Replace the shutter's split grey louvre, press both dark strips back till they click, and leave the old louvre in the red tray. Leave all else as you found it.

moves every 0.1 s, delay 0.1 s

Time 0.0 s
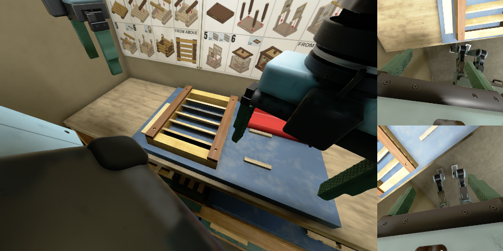C546 R529542275499600500571500430110e586519235 L452530327499600500571500430110e383496303 E545546

hold
B500499505
B501496517
B502492533
B503488548
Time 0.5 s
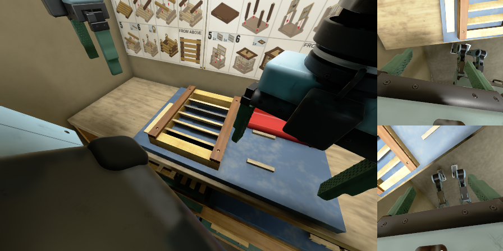C546 R529542275499600499571500430110e587519233 L452530327499600500571500430110e384496304 E545546

B504485558
B505483565
B505483567
B505484564
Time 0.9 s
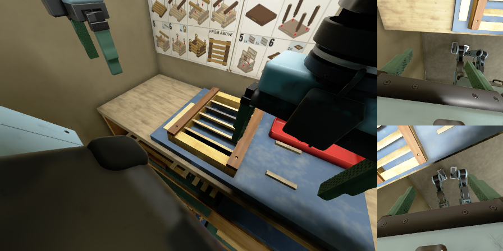C546 R529542275499600499571500430110e586519232 L452530327500600500571500430110e384496306 E545546

B504486557
B503489546
B502492532
B501496515
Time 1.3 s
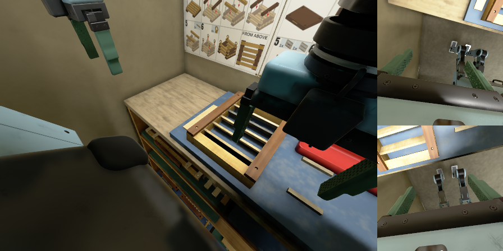C546 R529542275499600499571500430110e586519235 L452529327500600500571500430110e382496303 E545546

hold
hold
R509507509500500500460e505496494 L514507499498500498460 B500500501
R519515519500500500460e508488488 L532513498496500496460
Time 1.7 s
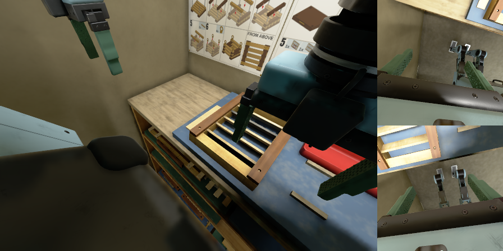C546 R529543276499600499572500430109e587519235 L453530327500600500571500430109e383496303 E545546

R529521528500501500460e507484487 L547520498495501495460
R535525534500501500460e505486489 L556524497494501494460
R538528537500501500472e502498497 L560526497493500493460
R539528538e499511506 L563526496493500492460
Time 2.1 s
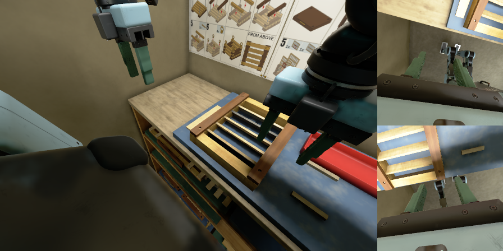C546 R540551287499600499571500429060e589514230 L471538326506600493570491429058e393489309 E545546

R537528536501501500500 L564527496493501492460
R533525533 L563526497493501492470
R526520526 L562526497492500491500e547506528
R518514518 L561525496493500491500e545517531
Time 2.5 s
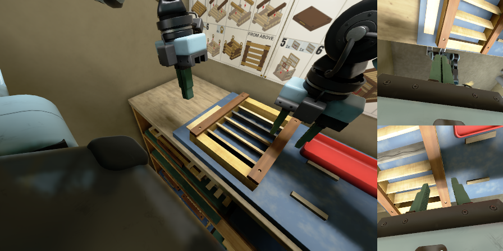C546 R556563303499600499570500428046e588520234 L498549325516597482568476431001e415483319 E545546

R509508510 L561526496493500492500e544528534
R503503503500501499500 L562526497493501492500e545537534
L560524498493501492500e543541530
L556522497493500492500e539544525
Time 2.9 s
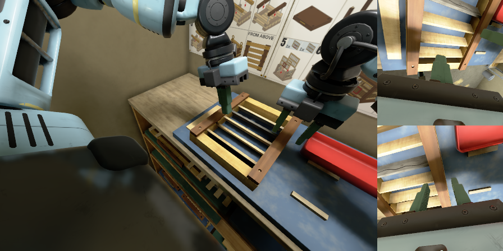C546 R561566308499600499569500428046e586522236 L528562323527592470563460434000e435494333 E545546

L544518498495499494500e531537517
L532514499496499495500
L518506499
L506502500
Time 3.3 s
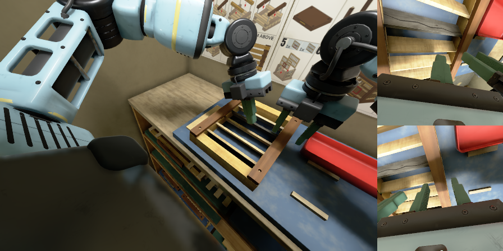C546 R561567308499600500569500428046e586522236 L546570322534587463560450437000e450509341 E545546

hold
hold
E499500
E484498
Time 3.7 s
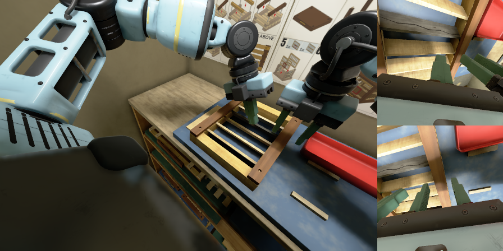C546 R561567308499600500569500428046e586522236 L546570322534586463560450438000e451510341 E545546

E456494
E422489
E393485
E378482
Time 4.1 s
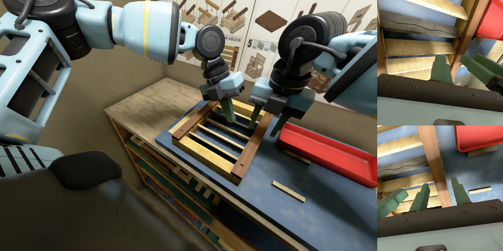C545 R548567316500600500579500439046e585523249 L532570328540586469569450447000e435510332 E536545

E379483
E397485
E430490
hold
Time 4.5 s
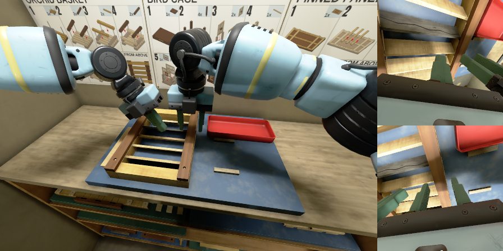C540 R495569328500600499600500491046e562524291 L475572329550586495586450492000e391511281 E504540

hold
hold
hold
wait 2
R499502500 L500501500
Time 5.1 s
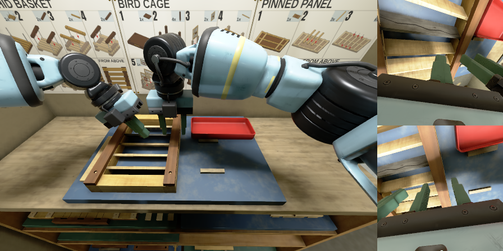C539 R487569328500600499600500499046e556525296 L467572327550586499586450499000e387512272 E499540

R499510500 L500507499500501500500
R499518501500499501500 L500514499
R499520501 L500516499
R499516501 L500514499
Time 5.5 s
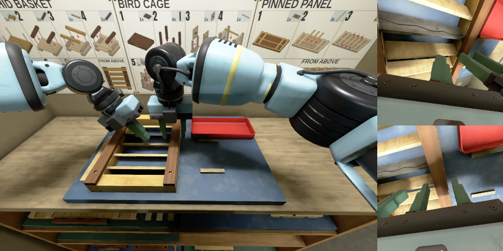C539 R487574328499600499600501500046e557527296 L467576327550586499586450498000e386513273 E499540

R500509500 L500513499
R500503500 L500512499
R500501500 L500510499499500501500
R500501501500500500460
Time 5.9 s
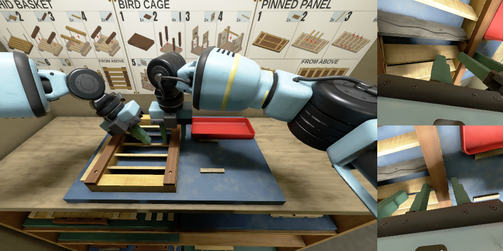C539 R486578328499600499600501500046e557529297 L467579327551586500586449498000e386515273 E499540

R500501501500500500460
R500500501500500500463
hold
L500511499
R499497501 L500513499
R499493501 L500516499
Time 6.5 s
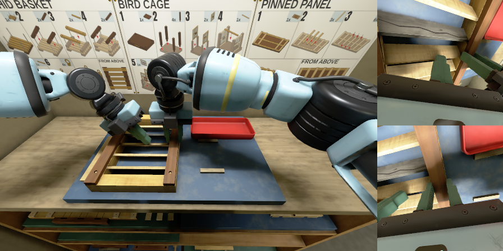C539 R487578328499600500600501500027e557530297 L467579327551586499586449498000e386515273 E499540

R499485501
R501482498
R507490487 L500510499
R514498473 L500503499
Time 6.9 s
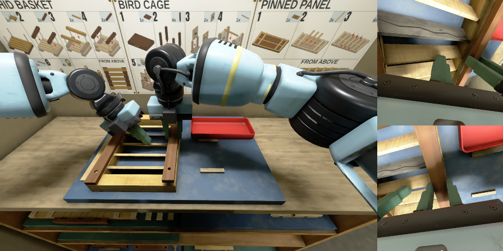C539 R487572327499600500600501500027e557527297 L467579327551586499586449498000e386515274 E499540

R518502463 L500493499
R520502457e531498498 L500484499
R521503454e530495496 L500485500
R520506457e527498496 L500495500
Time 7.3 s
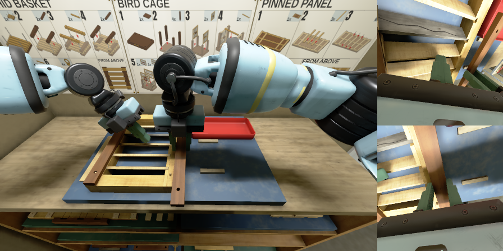C539 R494573312499600500600501500027e570526296 L467576326550587498587450499000e387513273 E499540

R514520469 L500500500
R508531483
R503533493
R501524498
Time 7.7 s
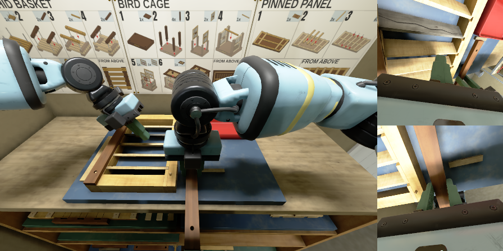C539 R500580298499600500600501500027e578529295 L467574326550587498587450499000e387512272 E499540

R500513500
R500504500
hold
hold
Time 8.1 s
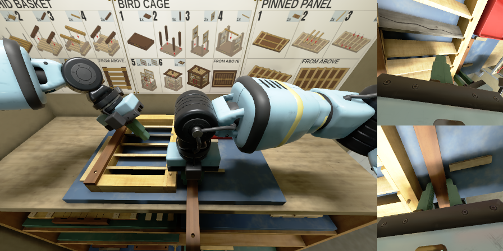C539 R501587298499600499600501500027e578533295 L467574326550587498587450499000e387512272 E499540

R500501500501500500515 L490499501500500506540
L478497502500500512540e501494498
L469495503501500518540e502493498
L462495503501500521534
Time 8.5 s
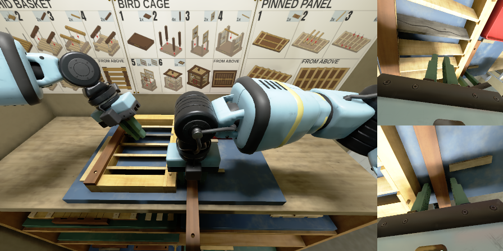C539 R501587298499600500600501500042e578533295 L460573327539592499592461499019e387511272 E499540

L461494503500500522500
R500498500 L464493503500500521500e506491500
R500492500 L471494502500500517500e503499502
R499483501 L479497501500500512500e502501502
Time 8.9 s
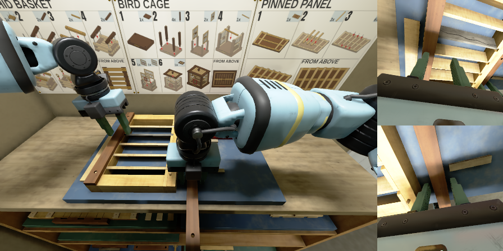C539 R501586298499600500600501500042e578532295 L444570328508600500600492498046e389506271 E499540

R496468503500500502500 L489498501500500507500
R490456507500500504460
R474464518500500509460
R457480530500500516460
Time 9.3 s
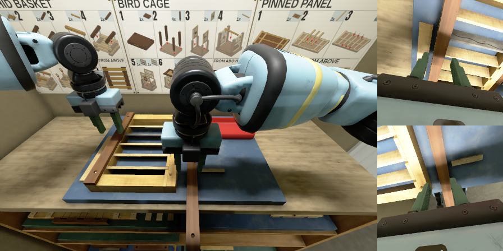C539 R497571300494600500600506500034e577526295 L440569329500600500600500498046e389506271 E499540

R447494537500500519500e477512505
R445501538500500520500e475517505
R448504536500500520500e476519504
R453505533501500518500e476520503
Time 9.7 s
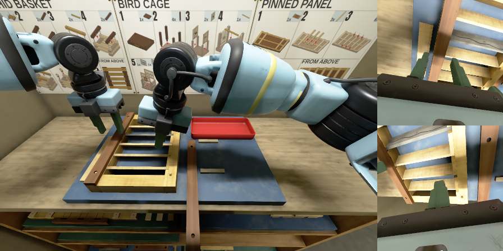C539 R475568316467594499594533499000e567530297 L440570329500600499600500498046e390506271 E499540

R463503527501500514500
R473503519501500510500
R486502510501501506500
R495501503
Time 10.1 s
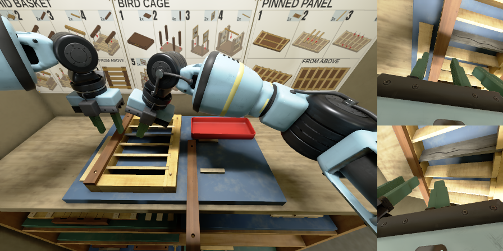C539 R460569326450587500587550500000e558537297 L440569329500600499600500498046e390506271 E499540

hold
hold
R500510500 L499511500
R500518500499500500500 L499521500
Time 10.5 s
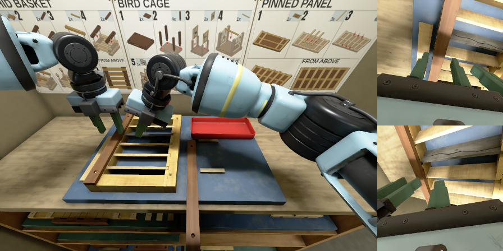C539 R460570326449586501586551499000e557537297 L440570329500600500600500498046e390506271 E499540

R500519500 L500522500
R500516500 L500517500
R500514500 L499510500
R500512500 L500504500
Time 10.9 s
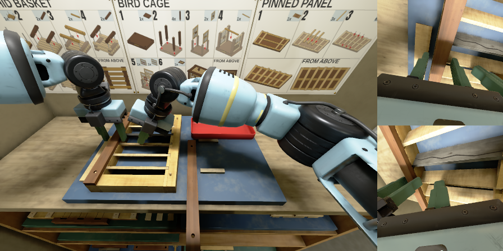C539 R460577326449586500586551499000e558542297 L440578329500600499600500498046e389508272 E499540

R500511500
R500511500499500499500
L499501501499500500460
L499501501499500500460
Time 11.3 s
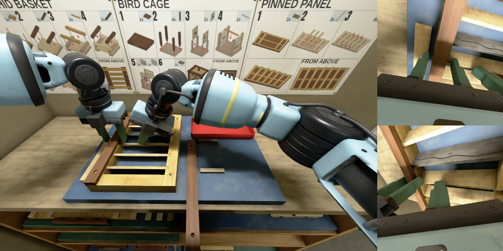C539 R460577327448585500585552499000e558543298 L440579329500600499600500498046e389509273 E499540

L500500501500500500460
L500500501500500500470
R500512500
R500514500 L500497501
R500517500 L500492501
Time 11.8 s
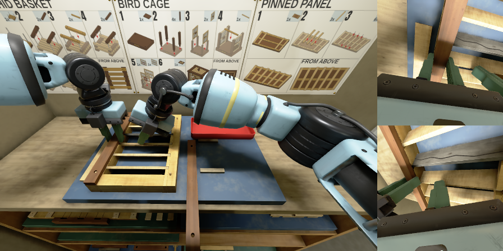C539 R460577327448585500585552499000e558543298 L440579329500600499600500498027e389509273 E499540

L500484501
R500516500 L496483501
R500511500 L481491501
R500504500 L464499502500500500500
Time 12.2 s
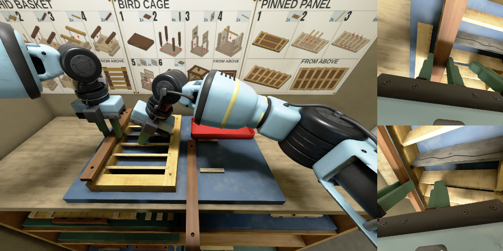C539 R459577327447585500585553499000e559543298 L439573329500600499600500498027e389507272 E499540

R500494500 L453503501
R500485500 L449504501e474512482
R500485499 L450509501e477515485
L457519500
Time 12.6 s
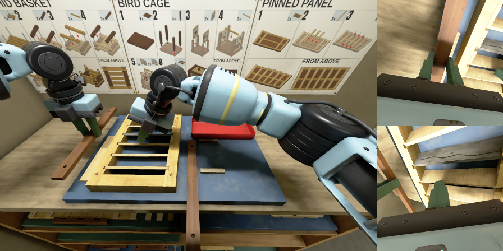C539 R460574326449586499586551498000e558541297 L421574329500600499600500498027e379510265 E499540

L475533500
L491541501
L499537501
L501527500
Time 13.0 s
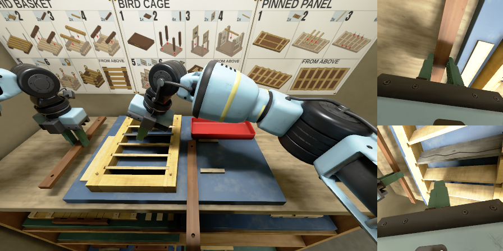C539 R460573326449586499586551499000e558540297 L409587329500600499600500498027e374517262 E499540

L501514499
hold
L500501500
hold
R500500500500501500518 L500501500500500500515
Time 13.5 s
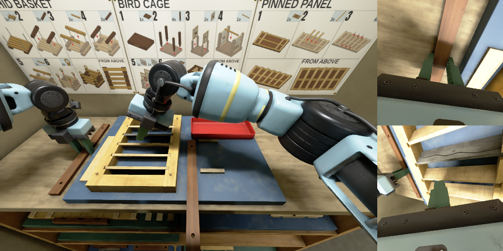C539 R460573326449586499586551499000e558540297 L409594329500600499600500498027e374520264 E499540

R500500501500507501500
R500499503501514501500
R500498504501521501500
R500498504501527501500
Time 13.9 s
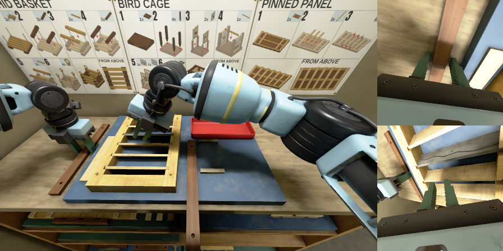C539 R460573327449586505585551490018e559539297 L409594329500600499600500498042e374520263 E499540

R500498504502529501500
R501498504501529501500 L500499500
R501498503501530502500 L500492500
R502498503501531502500 L500483499
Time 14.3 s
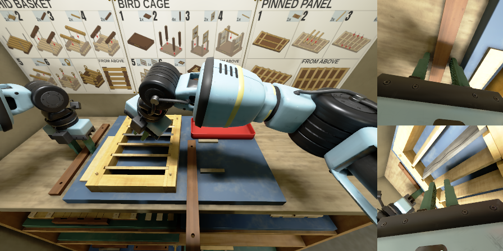C539 R460572328455585527573552456018e560534297 L409594329500600499600500498042e374520263 E499540

R502498503501530501500 L503470495
R502498502501530501500 L506460490500500500460
R503498502502530501500e479487496 L508457485500499500460e496486487
R503498502502530501500 L509460483500500500460e496488487
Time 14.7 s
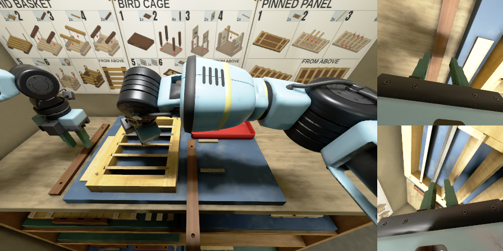C539 R461572330471584546545554429018e553529296 L410582327500600499600500498042e374515260 E499540

R503498501501529501500 L507468485
R503498501501526501500 L505477490499500500463
R503499501501521501500 L503488495
R502500500501515501500
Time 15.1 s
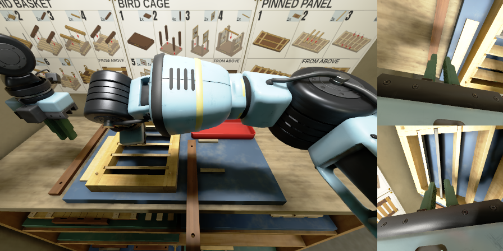C539 R462571330492583556511556418018e543526294 L413567321500600499600500498008e372510256 E499540

R501500500500508500500
hold
hold
hold
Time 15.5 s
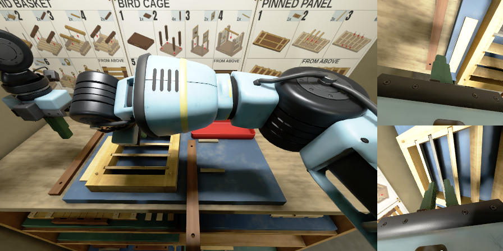C539 R463571330500583556499556417018e540525293 L413566320500600499600500498000e372509255 E499540

hold
R500513509
R501527518
R501530520500499500500
R501524517
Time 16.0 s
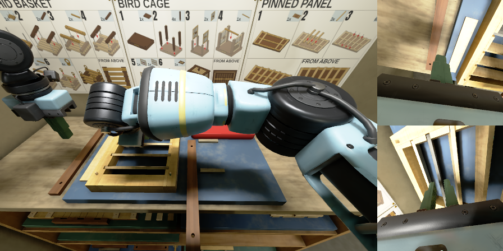C539 R463578335500583556499556417018e539529293 L413566320500600499600500498000e373509255 E499540

R501514509
R500505502500500500482
hold
R500500500
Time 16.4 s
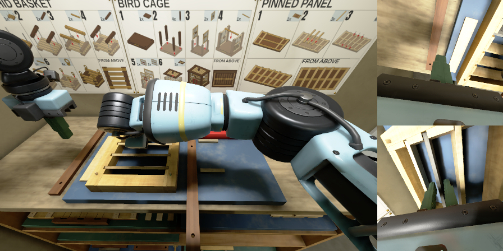C539 R463583339500583556499556417010e539533294 L413566320500600499600500498000e373509255 E499540

hold
hold
R500495497
R500490493
R500481487
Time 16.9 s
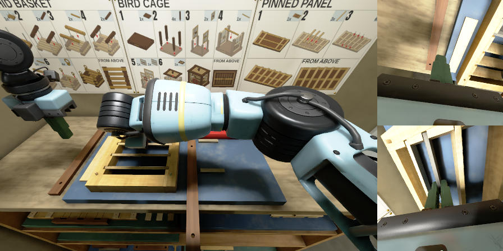C539 R463582338500583556499556417006e539532294 L413566320500600499600500498000e373509255 E499540

R503476484
R517476489
R534481498501500500500
R549490509
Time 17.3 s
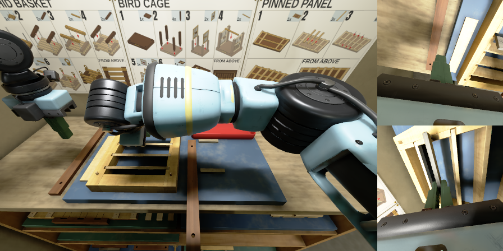C539 R464574333500583556499556417006e543527294 L413566320500600499600500498000e373509255 E499540

R558498517501501500500 L501500500
R561502521
R561503521501500500500 L502501500
R561503521501500500500 L509506500
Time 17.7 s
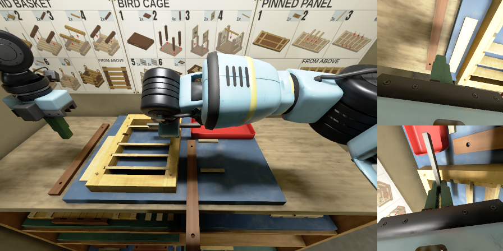C539 R486570338499581558499558419006e566526296 L413566320500600499600500498000e372509255 E499540

R561503521501501499500e553503489 L519513500
R558502520501501499500e548500486 L525517500501499500500
R552501518 L528519500
R541501513501500500500 L524517499
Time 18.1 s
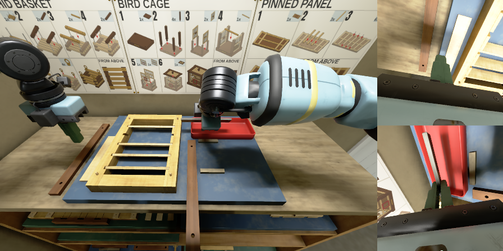C539 R516572348500580560499560420006e590527291 L420572320500600499600500499000e375509259 E499540

R528502509 L518512500500500500500
R514500505 L509506500
L503502500
R500499500
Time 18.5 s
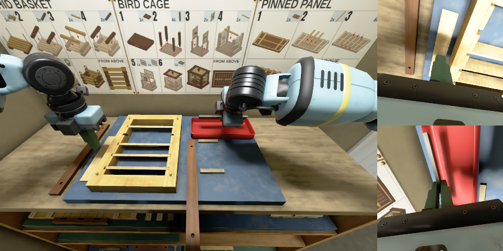C539 R529573353500580560499560420006e600529287 L428577320499600500600501499000e379509263 E499540

R500500500
hold
hold
R499511500
R498522499
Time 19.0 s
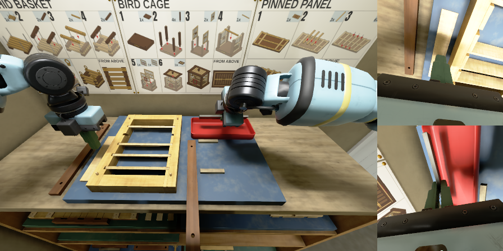C539 R530573353500579561498561421006e600529287 L429577320500600500600500499000e379509263 E499540

R497525498
R498521499
R499512499
hold
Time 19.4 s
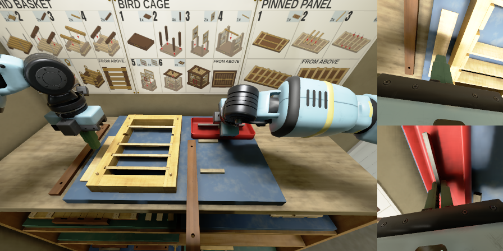C539 R529583352500580560499560420006e599534288 L429577320500600500600500499000e379509263 E499540

hold
R500500500
R500500500500500500510 L500502500
L500511500e499506502
L499520500e499509504
